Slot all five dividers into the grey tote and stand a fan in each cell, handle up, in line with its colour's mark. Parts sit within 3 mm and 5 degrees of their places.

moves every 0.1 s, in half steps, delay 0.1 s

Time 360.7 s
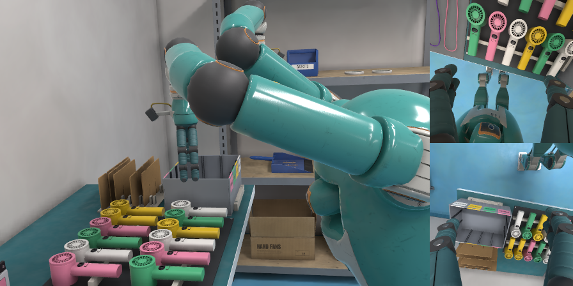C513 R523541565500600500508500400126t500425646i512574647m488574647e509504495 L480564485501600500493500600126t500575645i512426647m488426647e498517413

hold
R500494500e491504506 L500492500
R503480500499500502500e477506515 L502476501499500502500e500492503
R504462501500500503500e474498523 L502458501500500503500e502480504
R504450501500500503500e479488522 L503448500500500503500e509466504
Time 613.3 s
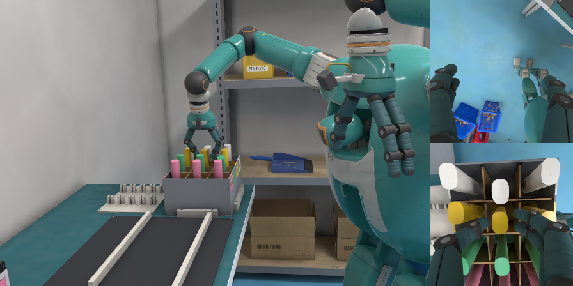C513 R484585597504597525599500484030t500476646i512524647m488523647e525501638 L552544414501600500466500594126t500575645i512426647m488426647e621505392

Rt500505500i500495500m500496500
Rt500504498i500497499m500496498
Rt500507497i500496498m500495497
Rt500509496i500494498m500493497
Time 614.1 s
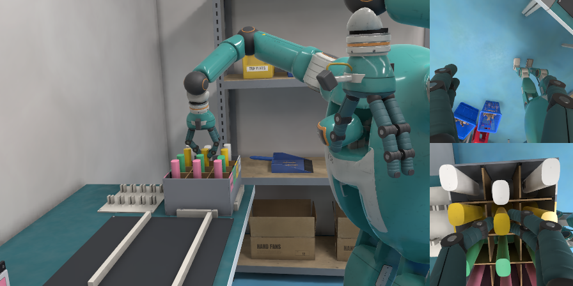C513 R484584597504597525599500484017t500483645i512517646m488517646e525501638 L552543414501600500466500594126t500575645i512426647m488426647e621505392

R501498498
R501498498
hold
hold
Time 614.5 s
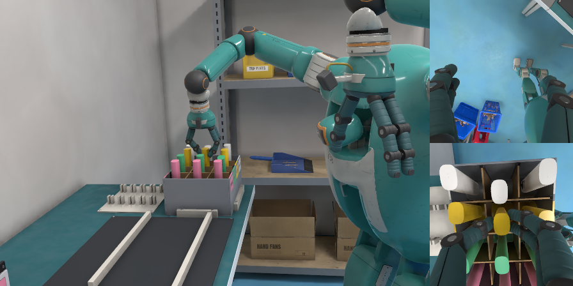C513 R484584596504597525599500484017t500483645i512517646m488517646e525501638 L552543414501600500466500594126t500575645i512426647m488426647e621505392

hold
R498500499501498498500t500506498i500496499m500495499
R497502500502496497500
Rt500505499i500497499
R500502500m500495499
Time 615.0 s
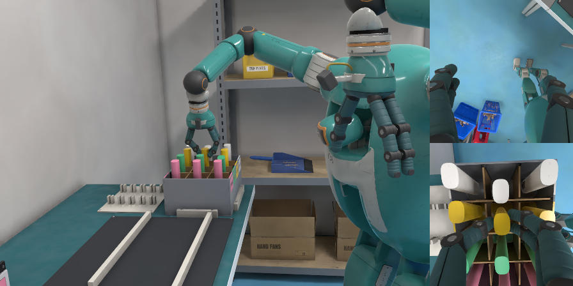C513 R483584596505597526599499485017t500483645i512517646m488517647e524501637 L552544414501600500466500594126t500575645i512426647m488426647e621505392

Rt500504499m500496499
Ri500497499
R500500500
hold
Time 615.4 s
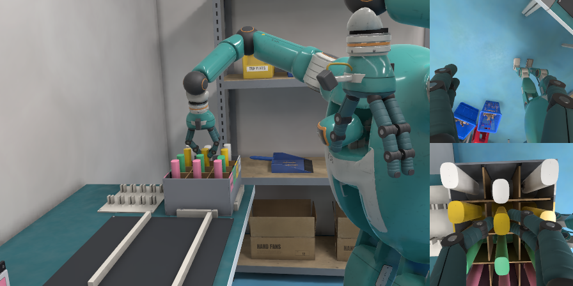C513 R484585596505597526599499485017t500482645i512517646m488517647e524501637 L552543414501600500466500594126t500575645i512426647m488426647e621505392

hold
R500500500
R500502500i500498499
R500504500
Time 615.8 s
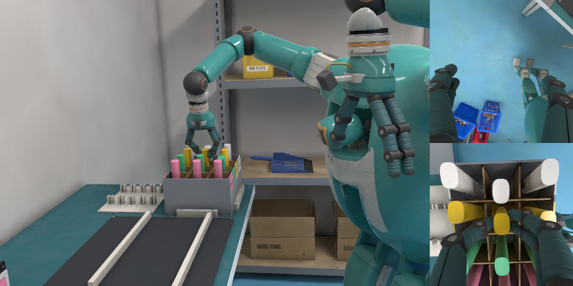C513 R484585596505597526599499485017t500482645i512517646m488517647e524501637 L552543414501600500466500594126t500575645i512426647m488426647e621505392

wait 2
R500498500
R500496500
R500494500497500500500
R501496498494500501500
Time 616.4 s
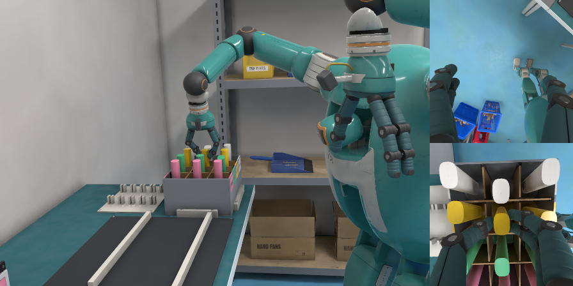C513 R484585596505597526599499485018t500482645i512518646m488517647e525501637 L552544414501600500466500594126t500575645i512426647m488426647e621505392

hold
R500500500
hold
hold
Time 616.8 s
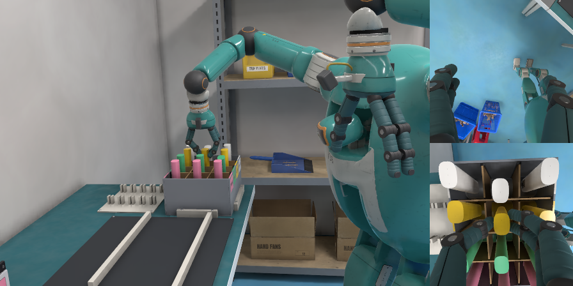C513 R484585596504597523599499485018t500482645i512518646m488517647e525501638 L552544414501600500466500594126t500575645i512426647m488426647e621505392

hold
R499498502497498500500
hold
R500500500500500500500
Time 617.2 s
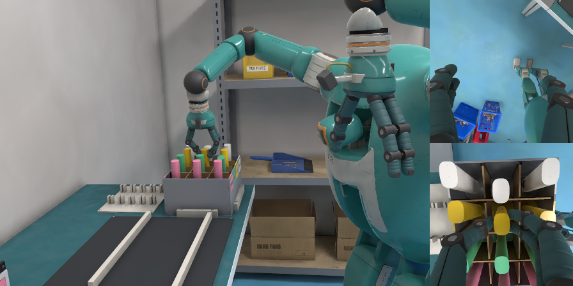C513 R483584596504597522599499486018t500482645i512518646m488517647e526501638 L552544414501600500466500594126t500575645i512426647m488426647e621505392

R500500500
hold
hold
R500500500
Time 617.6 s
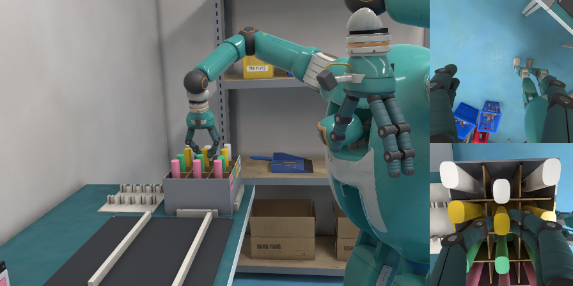C513 R483585596504597523599499486018t500482645i512518646m488517647e526501638 L552544414501600500466500594126t500575645i512426647m488426647e621505392

R500502500
hold
R500502500
hold
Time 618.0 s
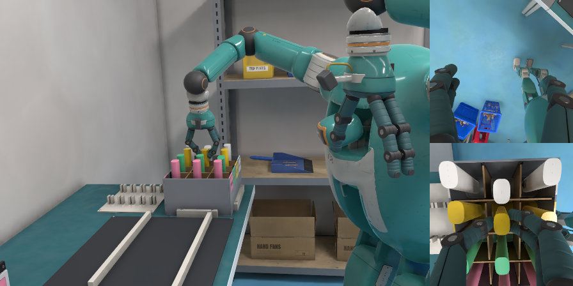C513 R483585596504597523599499486018t500482645i512518646m488517647e526502638 L552544414501600500466500594126t500575645i512426647m488426647e621505392

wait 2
R500500500t500502499i500499499m500498499
Rt500499500i500499500m500499500
Rt500498500i500502500m500502500
Rt500497500i500503500m500503500
Rt500496500i500505500m500504500
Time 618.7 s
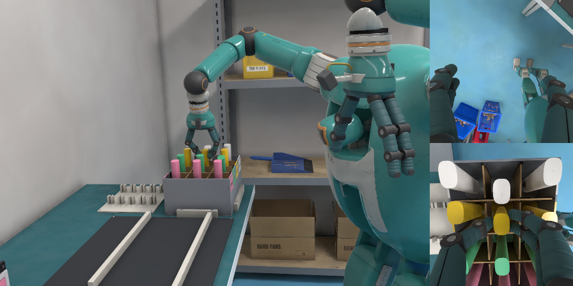C513 R483585596504597523599499486021t500480645i512519646m488519647e525502638 L552544414501600500466500594126t500575645i512426647m488426647e621505392

Rt500492500i500508500m500508500
Rm500508500
Rm500506500
Rt500497500
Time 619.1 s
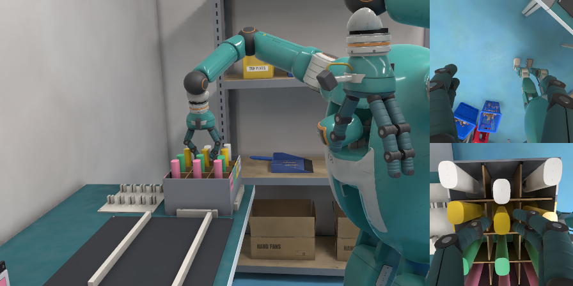C513 R483585596504597523599499486036t500473645i512526646m488526647e525502638 L552544414501600500466500594126t500575645i512426647m488426647e621505392

hold
Rt500499500
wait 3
R500494500
R500484500
R500468500
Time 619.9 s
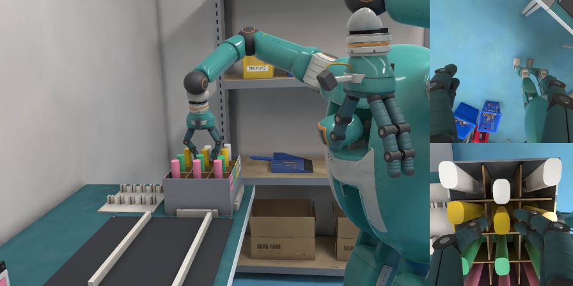C513 R483584596504597523599499486038t500472645i512527646m488527647e526501638 L552544414501600500466500594126t500575645i512426647m488426647e621505392

R502456501
R504444515508502499500
R508440530517502497500e514486505
R509464539521504498500e507488500
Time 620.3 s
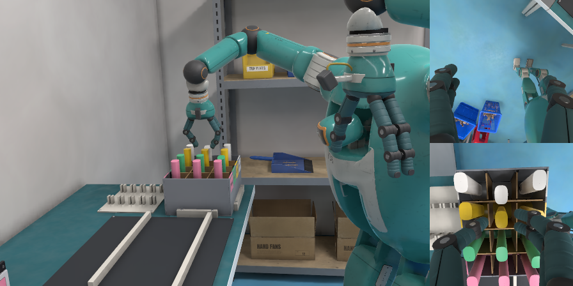C513 R484573599504596527599499485038t500472645i512527646m488527647e529499640 L552543414501600500466500594126t500575645i512426647m488426647e621505392

R509496536521504498500
R505516524516502499500
R501522508508500499500
R500514500
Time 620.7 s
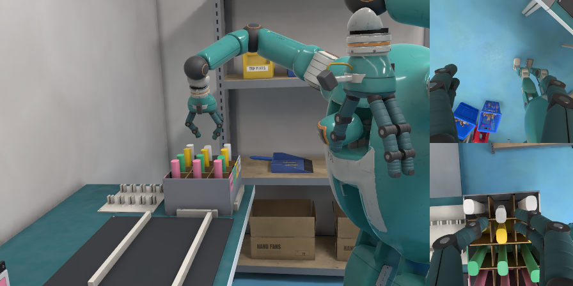C513 R486573606506592539599501483038t500472645i512527646m488527647e528499639 L552544414501600500466500594126t500575645i512426647m488426647e621505392

hold
hold
hold
R499510502502500501500
R500520503
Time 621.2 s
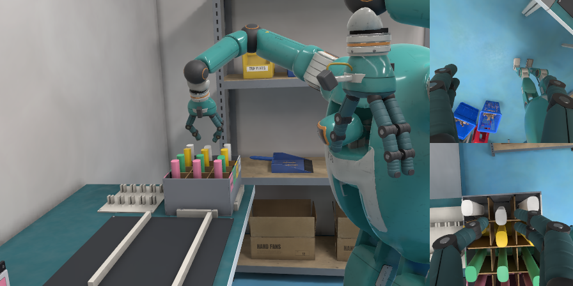C513 R485574606506592539599500483038t500472645i512527646m488527647e527499639 L552543414501600500466500594126t500575645i512426647m488426647e621505392

R499526504
R501530506
R501532506
R501530506
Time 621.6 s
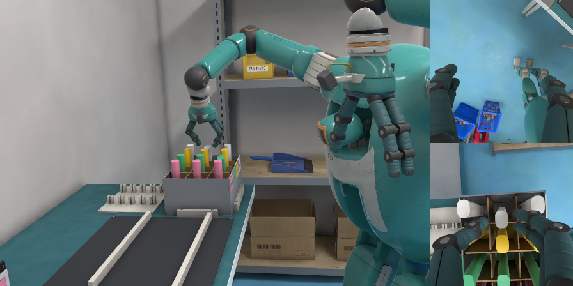C513 R485580607506591540599501483038t500472645i512527646m488527647e526501638 L552544414501600500466500594126t500575645i512426647m488426647e621505392

R500524503
R500518503
R500510503
hold
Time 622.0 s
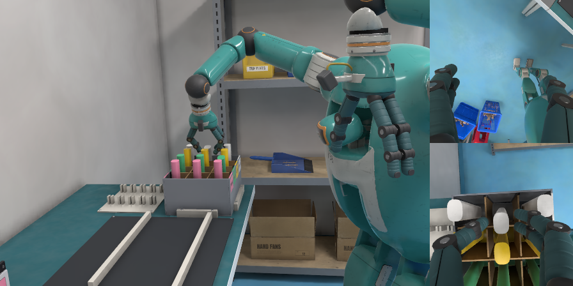C513 R486585607506591540599501483038t500472645i512527646m488527647e525502638 L552544414501600500466500594126t500575645i512426647m488426647e621505392

hold
R500502500t500504500i500497501m500495500
Rt500512500i500489501m500487500
Rt500512500i500489500
Rt500506500i500495500m500495500
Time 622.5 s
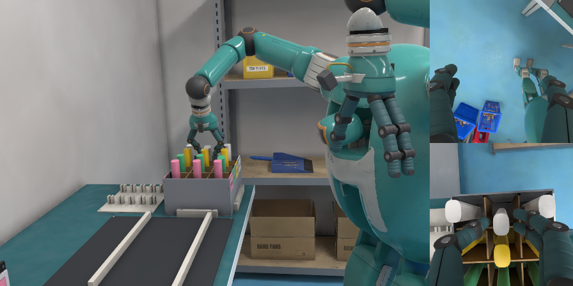C513 R486586607506592540599501483026t500478646i512522647m488521647e525502638 L552544414501600500466500594126t500575645i512426647m488426647e621505392

Rt500504499i500496499m500496499
Rt500506497i500496498m500494497
Rt500508497i500494498m500492497
hold
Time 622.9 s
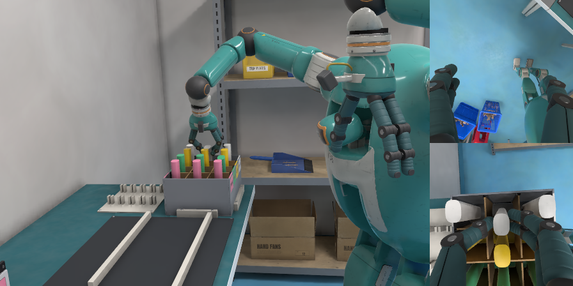C513 R486586607506592540599501483017t500482645i512517646m488517647e525502638 L552544414501600500466500594126t500575645i512426647m488426647e621505392

R500500503497500500500t500508498i500494499
R501498506494500501500t500505498i500497499m500495498
R501496508492500501500
R502496511492500501500t500505498
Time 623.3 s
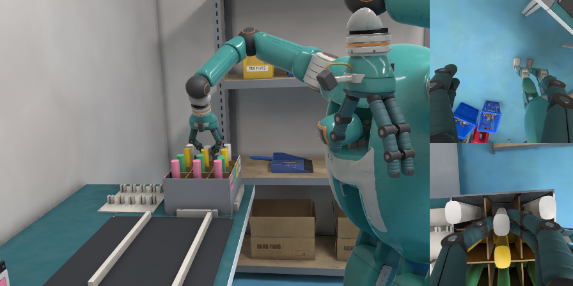C513 R486585608506593537599501483017t500482645i512516646m488517647e528502640 L552544414501600500466500594126t500575645i512426647m488426647e621505392

R502496511492500501500
R503496510492500501500
R503496510490500503500
R500496510490498503500
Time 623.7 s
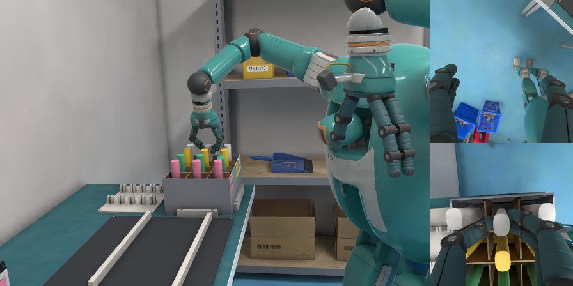C513 R486585610505595532599501483017t500482645i512516646m488517646e531503643 L552543414501600500466500594126t500575645i512426647m488426647e621505392

R500496510492498501500
R501496508493500500500t500506498i500496499m500494498
Rt500507498
Rt500508497i500495498m500493498
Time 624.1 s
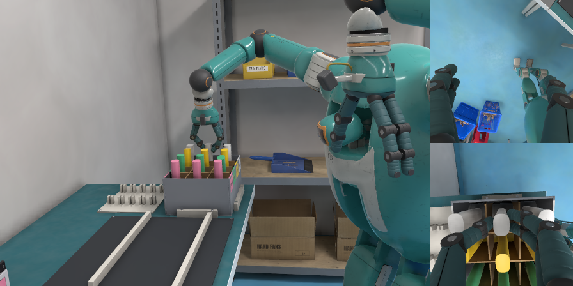C513 R486584612504597525599501484017t500482645i512516646m488517646e536504647 L552543414501600500466500594126t500575645i512426647m488426647e621505392

hold
hold
hold
R500502503500496500500t500506498i500496499
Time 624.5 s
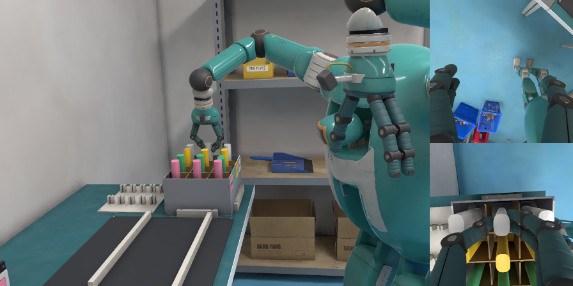C513 R486584612504597525599501484017t500483645i512516646m488517646e536504647 L552544414501600500466500594126t500575645i512426647m488426647e621505392

R500502503501494498500m500494498
R499502502501496498500t500505498i500497499
R500502500
R500502500t500505499m500495499
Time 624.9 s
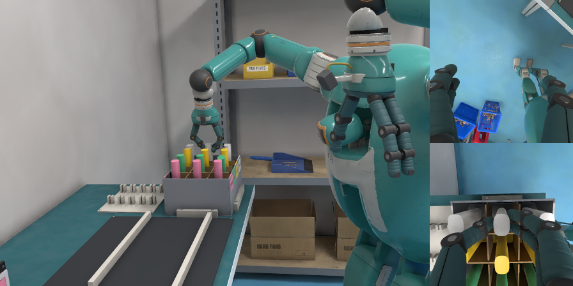C513 R486585613503597526599500487017t500482645i512516646m488517646e536504647 L552543414501600500466500594126t500575645i512426647m488426647e621505392

Rt500505499
hold
hold
R500498500497498500500t500504498i500498499
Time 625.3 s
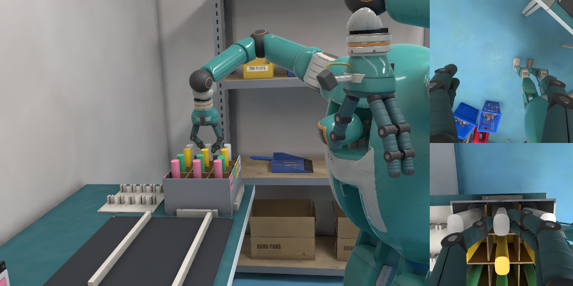C513 R486585613503597526599500487017t500482645i512516646m488517647e536504647 L552543414501600500466500594126t500575645i512426647m488426647e621505392

R500498500496498502500
hold
hold
hold
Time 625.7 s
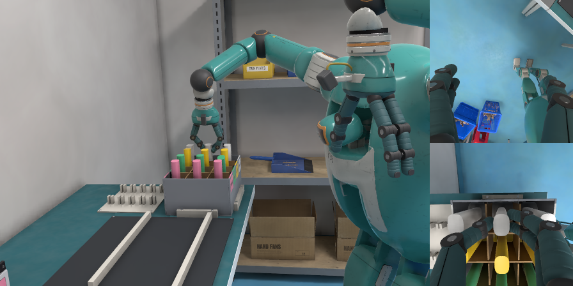C513 R486585613502597524599501488017t500482645i512517646m488517647e537504648 L552543414501600500466500594126t500575645i512426647m488426647e621505392

R500500500498500499500
R500500500497500498500
hold
hold
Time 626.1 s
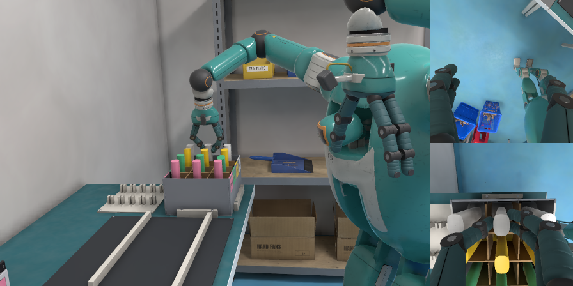C513 R486585613503597523599499488017t500482645i512517646m488517647e537505648 L552544414501600500466500594126t500575645i512426647m488426647e621505392

hold
R500502500
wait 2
R500502500
hold
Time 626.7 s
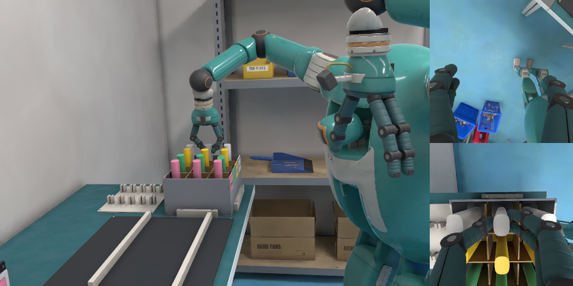C513 R486585613503597523599499488017t500482645i512517646m488517647e537505648 L552543414501600500466500594126t500575645i512426647m488426647e621505392

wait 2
Rt500502499i500499500m500498499
Rt500501500i500499500m500499500
Rt500498500i500502500m500502500
Rt500497500i500503500m500503500
Rt500496500i500505500m500504500
Rt500492500i500509500m500509500
hold
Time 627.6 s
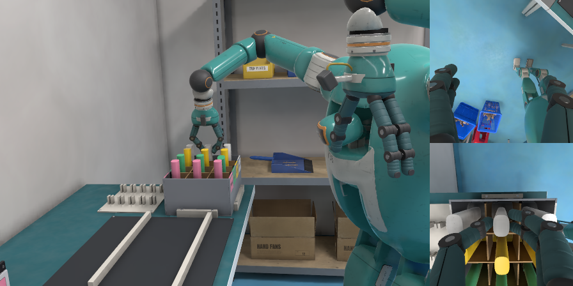C513 R486585613503597523599499488025t500478645i512520646m488520647e537505647 L552544414501600500466500594126t500575645i512426647m488426647e621505392

hold
hold
hold
hold
hold
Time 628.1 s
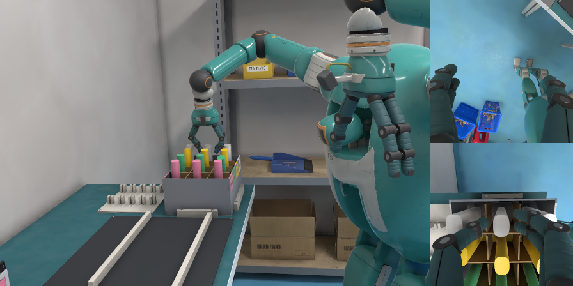C513 R486585613503597523599499488037t500472645i512527646m488527647e537505647 L552544414501600500466500594126t500575645i512426647m488426647e621505392

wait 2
R500492500
R500484500
R501468498
R495454496
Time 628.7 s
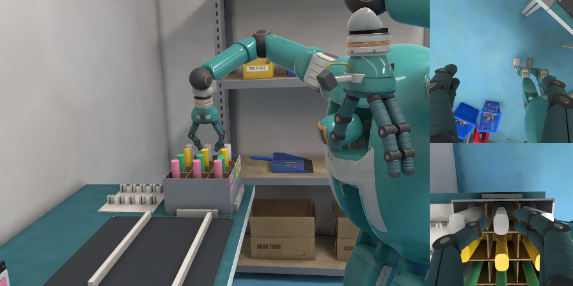C513 R486581613503597523599500488037t500472645i512527646m488527647e538504648 L552544414501600500466500594126t500575645i512426647m488426647e621505392

R472444487497502500500
R446440476494504501500
R427460467493504500500
R424488465490504500500e443480452
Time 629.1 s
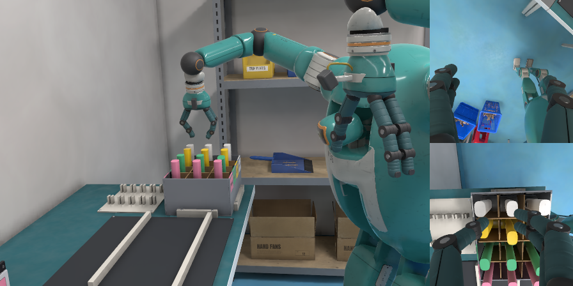C513 R476570608504598519599499486037t500472645i512527646m488527647e532501643 L552543414501600500466500594126t500575645i512426647m488426647e621505392

R450512477492502501500e465486467
R481522492496502502500
R498518499
R500506500499500502500
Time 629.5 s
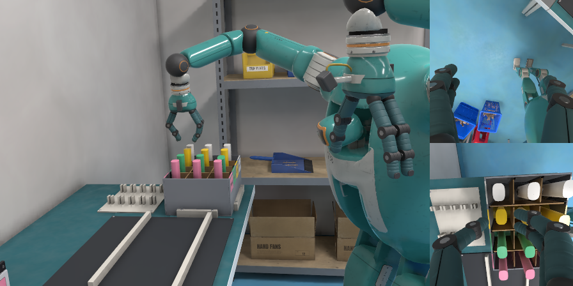C513 R469573604504599515599499484037t500472645i512527646m488527647e527500639 L552544414501600500466500594126t500575645i512426647m488426647e620505392

hold
R500500500
R500500500
R500508500
R500518500
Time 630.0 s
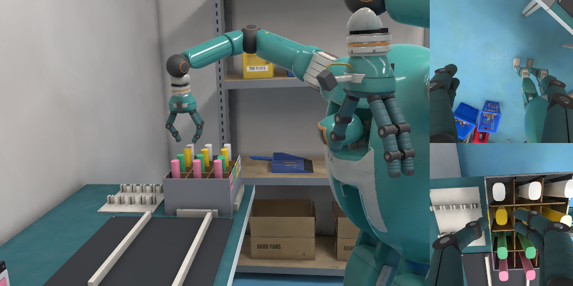C513 R469574604503599514599499484037t500472645i512527646m488527647e527500639 L552543414501600500466500594126t500575645i512426647m488426647e621505392

R500526497
R501530496499500502500
R500532497
R500530497
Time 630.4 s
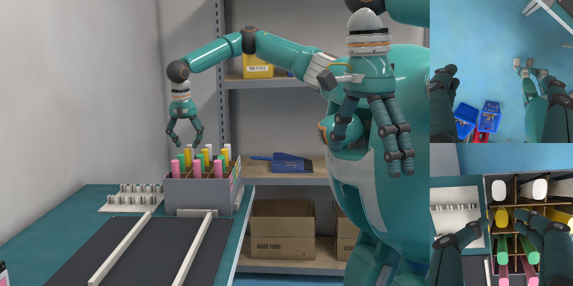C513 R469580603503599514599500484037t500472645i512527646m488527647e526501638 L552544414501600500466500594126t500575645i512426647m488426647e621505392

R500526497
R500520497
R500510500
hold
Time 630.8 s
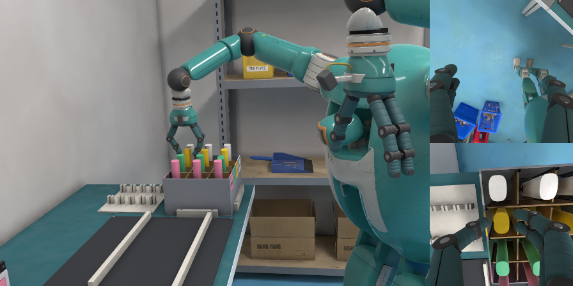C513 R469585603503599514599500484037t500472645i512527646m488527647e525502638 L552544414501600500466500594126t500575645i512426647m488426647e621505392

Ri500501501
hold
hold
R500502500t500503501i500496500m500495500
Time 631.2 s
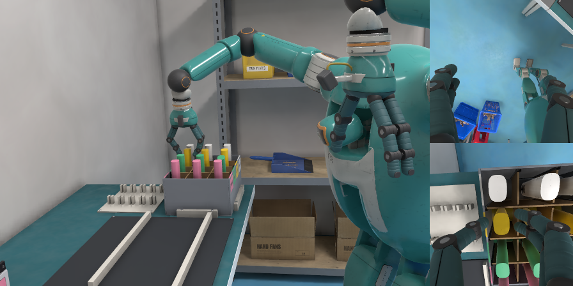C513 R469585603503599514599500484038t500472645i512528647m488527647e525502638 L552543414501600500466500594126t500575645i512426647m488426647e621505392

Rt500511501i500487500m500487500
Rt500512500
Rt500506500i500495500m500496500
Rt500506498i500496498m500495498
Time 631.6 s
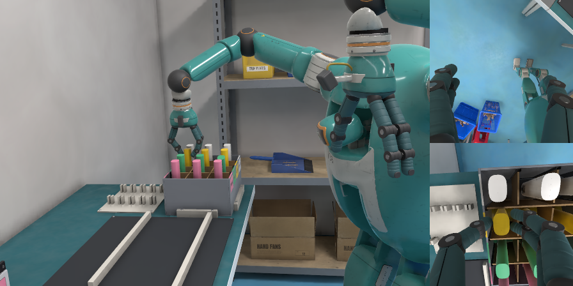C513 R469585603503599514599500484021t500480646i512519647m488518647e525502638 L552544414501600500466500594126t500575645i512426647m488426647e621505392

Rt500507497i500495498m500493497
Rt500509496i500493497m500491497
Ri500494498
R499498494503500500500t500508497
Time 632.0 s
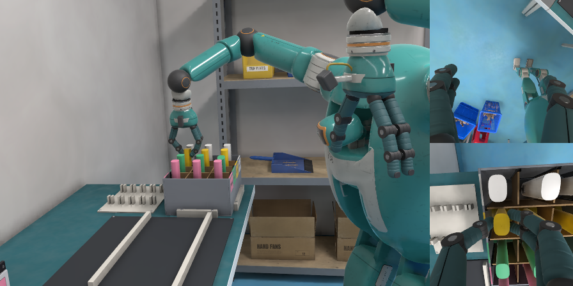C513 R469585603503599514599500484017t500483645i512517646m488517646e525502638 L552544414501600500466500594126t500575645i512426647m488426647e621505392

R497498490506500499500
R495496489507500500500
R495494489507500500500
R497494488508498499500
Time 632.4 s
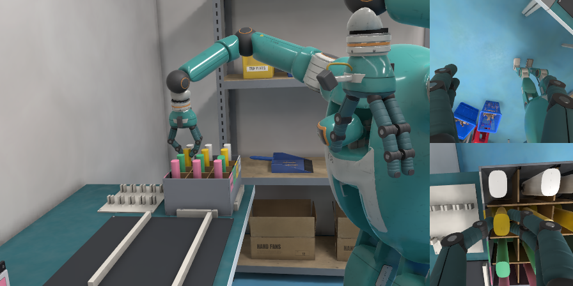C513 R468585601503598518599500484017t500483645i512516646m488517646e522502635 L552544414501600500466500594126t500575645i512426647m488426647e621505392

R498496489510500500500
R497496490507500500500
R497496493506500499500
R499498494
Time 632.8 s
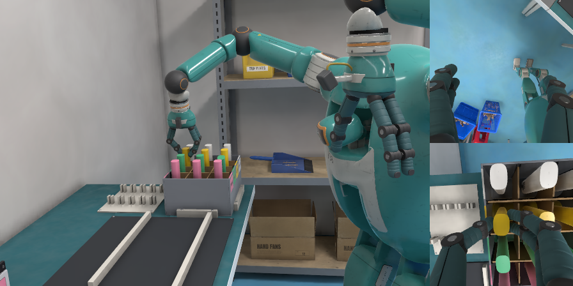C513 R468584599503597524599501484017t500482645i512516646m488517646e519501632 L552544414501600500466500594126t500575645i512426647m488426647e621505392

R500500497
hold
hold
R500502500498496499500t500507498i500496499m500494498
